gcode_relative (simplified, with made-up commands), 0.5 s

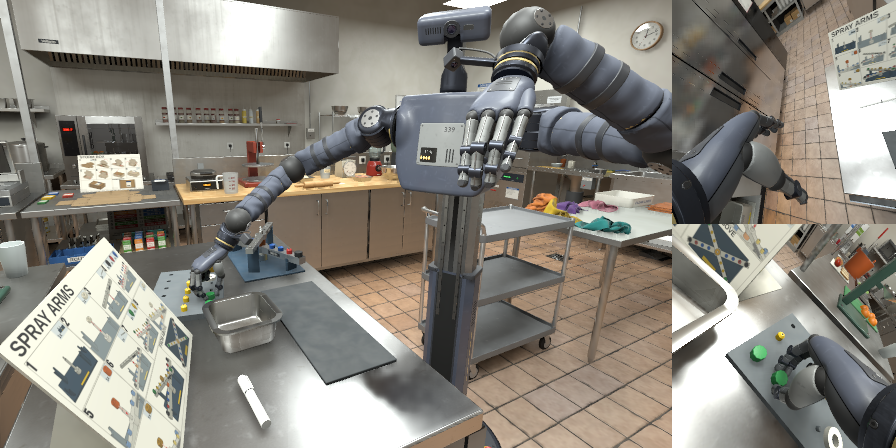R 554 -472 931, 0 0 -100, 96 -30 0, 18, tips 15 28 124, 24 61 125, 7 60 125, -10 40 63, -21 39 57. L 563 237 1328, 0 0 -100, -100 0 0, 96, tips 15 12 123, 21 -106 124, 4 -106 125, -13 -107 122, -28 -104 102. Base. Camera 1100 383 1392, -77 -58 -26, -60 80 1

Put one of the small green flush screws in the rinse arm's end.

T1 G91 G1 X-16.4 Y-3.9 Z36.2 A0.0 B0.0 C1.5 S2.8
T1 M100 (index) -0.4 -1.6 0.0
T1 M100 (middle) -0.4 -1.2 -0.3
T1 M100 (ring) 0.1 -0.1 -4.3
T1 M100 (little) 0.0 0.1 -3.6
